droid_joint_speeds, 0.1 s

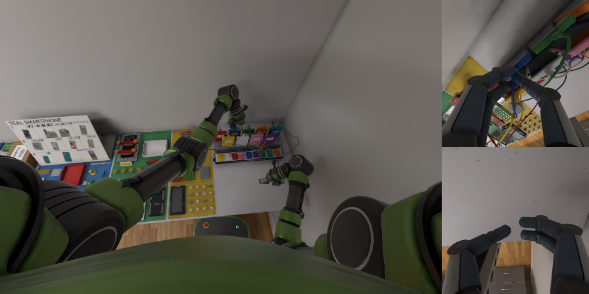R joints 19 -14 109 38 -111 72, 347 -246 103, 0 0 -100, 14 -99 0, 13, tips 0 -15 129, 12 14 131, -12 15 131. L joints -21 40 52 34 -101 72, 630 -51 191, 10 2 -99, -66 -74 -9, 0, tips 0 5 144, 12 -9 145, -12 0 144. Torso joints 816. Base. Head 3 62. Camera 97 2 953, 47 2 -88, 5 -100 0

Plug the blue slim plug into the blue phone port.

[-0.01, 0.02, -0.02, 0.00, 0.00, 0.01, 0.90, 0.000, 0.000, 0.000, 0.000, 0.000, 0.000, 0.000, 0.000, 0.000, 0.01, 0.07, -0.21, -0.01, 0.11, -0.08, 1.00, 0.000, -0.032, -0.022, 0.000, 0.021, -0.021, 0.000, 0.021, -0.020, -0.001, 0.000, 0.000, 0.00, 0.00, 0.00]
